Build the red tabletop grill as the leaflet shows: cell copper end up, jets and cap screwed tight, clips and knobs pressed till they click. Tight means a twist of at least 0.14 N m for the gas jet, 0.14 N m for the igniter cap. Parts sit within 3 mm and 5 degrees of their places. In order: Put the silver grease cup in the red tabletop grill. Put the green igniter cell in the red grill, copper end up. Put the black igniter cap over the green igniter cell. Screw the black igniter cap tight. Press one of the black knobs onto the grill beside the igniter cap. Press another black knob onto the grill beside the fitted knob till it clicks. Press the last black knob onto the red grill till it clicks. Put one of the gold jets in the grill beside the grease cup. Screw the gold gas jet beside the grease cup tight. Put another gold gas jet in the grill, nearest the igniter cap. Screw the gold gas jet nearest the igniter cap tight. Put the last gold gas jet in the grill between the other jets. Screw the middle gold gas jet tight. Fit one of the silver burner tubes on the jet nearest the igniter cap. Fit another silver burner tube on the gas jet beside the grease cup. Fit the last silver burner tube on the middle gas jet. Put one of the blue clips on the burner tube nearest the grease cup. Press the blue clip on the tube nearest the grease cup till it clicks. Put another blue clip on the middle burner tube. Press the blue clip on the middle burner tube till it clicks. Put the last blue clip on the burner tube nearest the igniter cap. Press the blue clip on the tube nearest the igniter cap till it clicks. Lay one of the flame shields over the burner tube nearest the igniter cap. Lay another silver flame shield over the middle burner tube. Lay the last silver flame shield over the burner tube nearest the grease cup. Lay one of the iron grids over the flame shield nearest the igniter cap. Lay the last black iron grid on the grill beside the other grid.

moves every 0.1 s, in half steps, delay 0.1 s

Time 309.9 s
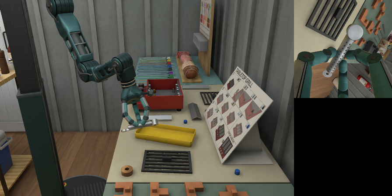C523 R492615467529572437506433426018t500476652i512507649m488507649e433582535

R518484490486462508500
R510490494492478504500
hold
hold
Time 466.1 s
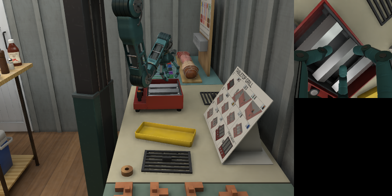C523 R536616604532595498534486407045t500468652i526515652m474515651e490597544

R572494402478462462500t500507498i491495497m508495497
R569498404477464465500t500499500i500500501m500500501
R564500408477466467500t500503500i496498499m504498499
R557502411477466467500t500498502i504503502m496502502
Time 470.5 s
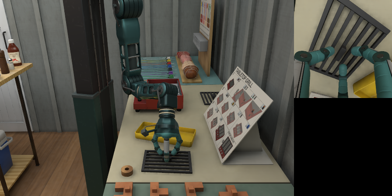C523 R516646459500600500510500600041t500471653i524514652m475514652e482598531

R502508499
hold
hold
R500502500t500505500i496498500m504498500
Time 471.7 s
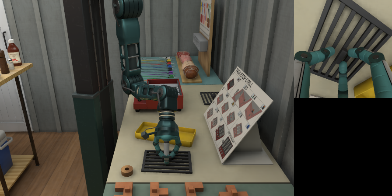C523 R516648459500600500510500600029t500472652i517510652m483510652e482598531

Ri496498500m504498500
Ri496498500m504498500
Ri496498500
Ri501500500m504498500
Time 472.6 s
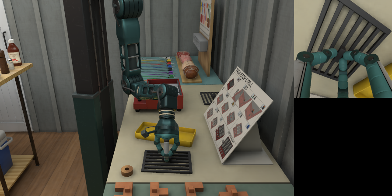C523 R516646459500600500510500600009t500479651i507504649m493504649e482598531

R523422515505524479500t500505498i493496496m507496496
R549426534510534466500t500496503i504502503m496502503
R570438551514540458500t500498503i501501503m499501503
R579450559514540458500t500499503
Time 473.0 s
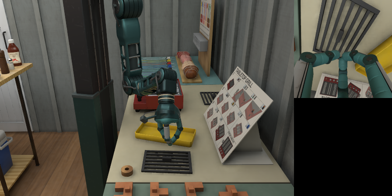C523 R521630463515599502525495597005t500483649i507504650m493504650e483598529

R553472541510526473500t500503501i498499501m502499501
Rt500505500i496498500m504498500
Rt500505500i496498500
Rt500505500m504498500
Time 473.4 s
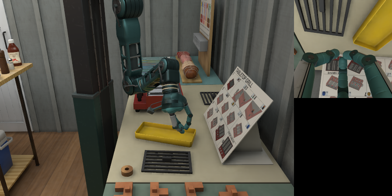C523 R533623471535594503540482590006t500483652i507504653m493504653e483598529

R500500500500500500500t500505500
R494504495498496504500t500498500i506504499m494503499
R474514481496484515500t500491500i511506499m489506499
R456526465491474526500t500485500i515509499m484509499
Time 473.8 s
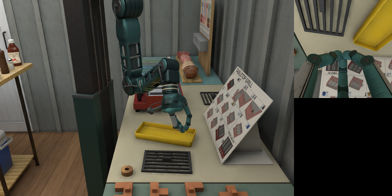C523 R532624470534594503539483590003t500488652i508504653m493504654e483598529

R443532455489466533500t500486500i514508500m486508500
R440536454490464534500
R452536463490468531500m495503500
R467536477493474525500t500499500
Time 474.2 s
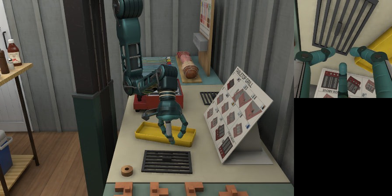C523 R521630462513599503521495598037t500472652i523513652m477513652e484598528

R483538490496484515500
R493532497497494507500
R500518500
hold
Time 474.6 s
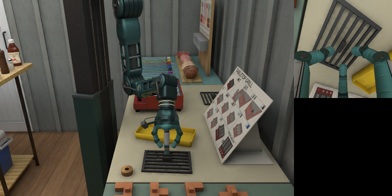C523 R516637459500600501508499600041t500471652i525514653m475514653e483598529

R500500500
hold
R500508500
R500528503
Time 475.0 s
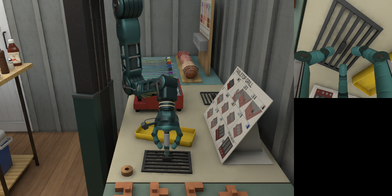C523 R516638459500600500508500600041t500471652i525514653m475514653e483598529

R500544503500502500500
R500540503
R500530500
R500522500
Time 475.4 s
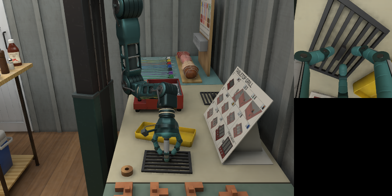C523 R516647459500600500509500600041t500471652i525514653m475514653e482598531

R500514500
R500506500
hold
hold
R500500500t500504500i496498500m504498500
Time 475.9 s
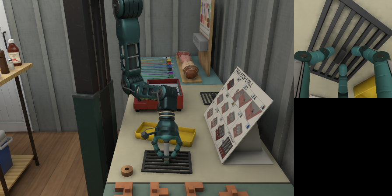C523 R516648459500600500509500600041t500471652i525514652m475514652e482598531

R500498500t500505500
Rt500505500i496498500m504498500
Rt500505500i496498500m504498500
Rt500505500i496498500m504498500
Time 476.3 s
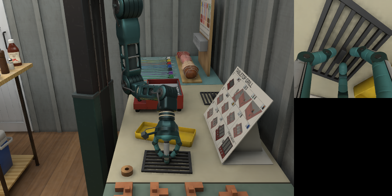C523 R516648459500600500509500600032t500476652i521512652m479512652e482598531

Rt500505500i496498500m504498500
Rt500505500i496498500m504497500
Rt500500499i496498500m504498500
Rt500499500i496498500m504497500
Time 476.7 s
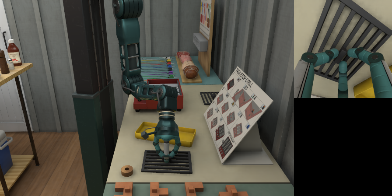C523 R516648459500600500509500600022t500481653i517510652m483510653e482598531

Ri496497500m504497500
Ri496497500m505497500
Ri495497500m505497500
R500498500i495497500m505497500
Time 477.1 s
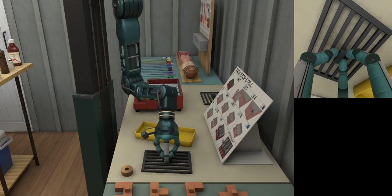C523 R516648459500600500509500600016t500479653i512507653m488507653e482598531

R499494498i495497500m501500500
R499490498i494497499
R500484497t500502499i497498498m503498498
R502478499t500513494i485491489m516491490
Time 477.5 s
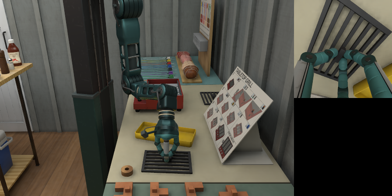C523 R516647459500600500509500600012t500479653i509505654m490506653e482598531

R502472499t500524488i473485478m528484479
R500470500t500527483i468481469m532481470
R500470500t500518488i469482471m531482471
R500472500t500494505i499499502m501500502
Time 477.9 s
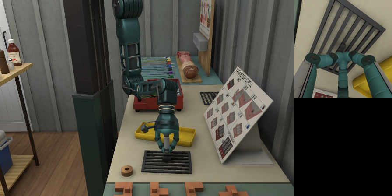C523 R516641459500600500509500600000t500493647i505503650m495503650e482598531

R500484500
R500494500t500495505m502499502
Rt500501502
Rt500504501
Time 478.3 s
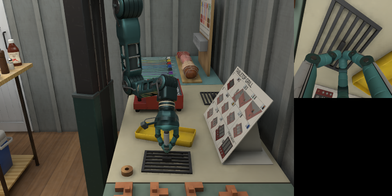C523 R516638459500600500509500600003t500487652i507504654m493504654e483598530

Rt500501500i503502499m497502499
Rt500493500i508505499m492505499
Rt500487500i513507499m487507499
Rt500484500i516509500m484509500
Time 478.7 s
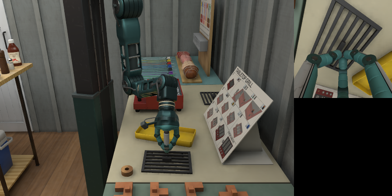C523 R516638459500600500509500600015t500483653i513508653m487507653e483598530

Ri512507500m488507500
hold
hold
Rt500499500
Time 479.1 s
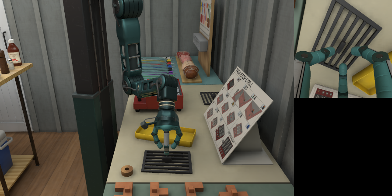C523 R516638459500600500509500600040t500472653i525514653m476514653e483598530

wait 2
R500522500
R499544498500502500500
R499546498
R500534500
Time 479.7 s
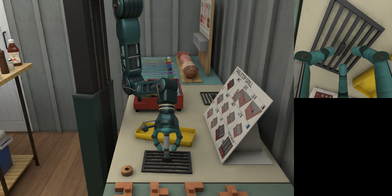C523 R516642459500600500510500600041t500471653i525514653m475514653e482598530

R500524500
R500518500
R500508500
hold
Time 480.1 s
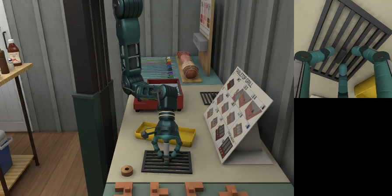C523 R516648459500600500510500600041t500471653i525514653m475514653e482598531

hold
R500502500
Rt500503500i497498500m503498500
Rt500506500i495497500m505497500
hold
Rt500506500i495497500m505497500
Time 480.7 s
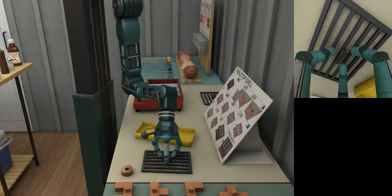C523 R516648459500600500510500600036t500474653i523513653m477513653e482598531

Rt500505500i495497500m505497500
Rt500505500m505497500
Rt500505500i495497500m505497500
Rt500501500i495497500m505497500
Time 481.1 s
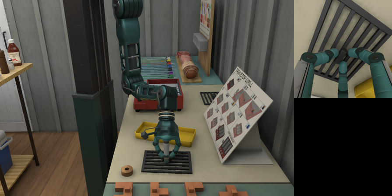C523 R516648459500600500510500600022t500481653i517510653m484509653e482598531

Rm505497500
Ri495497500m505497500
Rt500500499i498499500m505497500
Ri500500499m505497499
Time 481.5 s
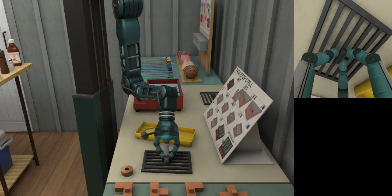C523 R516648459500600500510500600016t500481653i513507653m488507653e482598531

Rm506497499
Rm506496499
hold
Rt500506498i494496497m508495495
Rt500518492i480489488m521488484
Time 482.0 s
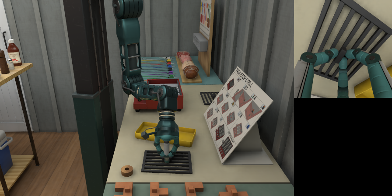C523 R516648459500600500510500600012t500480653i512507651m492505654e482598531

Rt500527484i470483476m532482471
Rt500530482i473484477m533481469
Ri475485479m531482471
hold
Ri474485477m530482472
Rm530482472
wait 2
Rt500492500i508505504m497502499
Rt500486499m492504500
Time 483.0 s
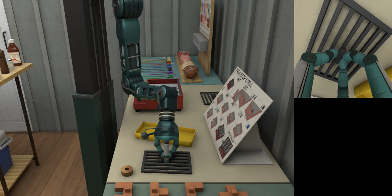C523 R516648459500600500510500600005t500481652i506503649m495503651e482598531

Ri510506505
Rt500489499i505503502m491505500
Rt500501501m494504502
Rt500507501i502501501m498501502
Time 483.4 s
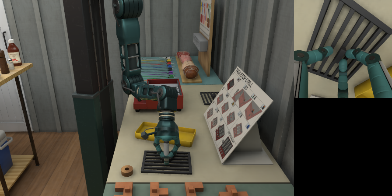C523 R516648459500600500510500600025t500467651i513508652m488507651e482598531

Rt500508501i502501501
Rt500505500i503502501m502499500
Rm504498500
Rm504498500
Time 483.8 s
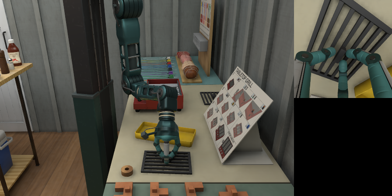C523 R516648459500600500510500600023t500474652i514508653m485508653e482598531

hold
Ri501500501
Rt500510500i497498501
Rt500510502i495497501
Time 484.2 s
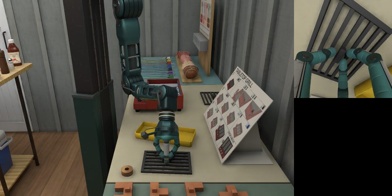C523 R516648459500600500510500600020t500475652i515509652m489506652e482598531

Rt500511501i493496500m499501500
Rt500510501i494496499
R501504502500500500500t500511500i496498498
Rt500514499i498499497m499501500
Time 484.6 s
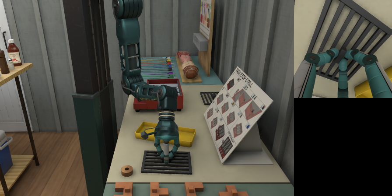C523 R516648458500600500510500600013t500481656i510506654m488507653e482598531

R501504504t500520494i502501498
Rt500528486i505503498
Rt500526486i505503498
Rt500507495i498499500m502499500
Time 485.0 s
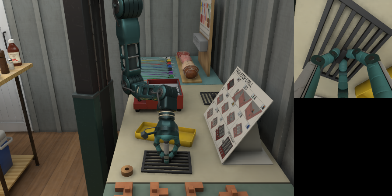C523 R516648458500600499510501599015t500485658i514508653m486508653e482598531

Rt500505495i493496501m505497499
Rt500506494m507496498
Rt500511492i492495500m509495497
Rt500519488i490494497m510494495
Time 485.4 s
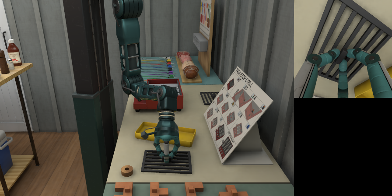C523 R516648459500600500510500600015t500484655i513508654m487508654e482598531

R503498500t500525485i490494495m510494494
R503494500
R502486499t500510499i501500498m500500499
R500478500t500514498i503502498
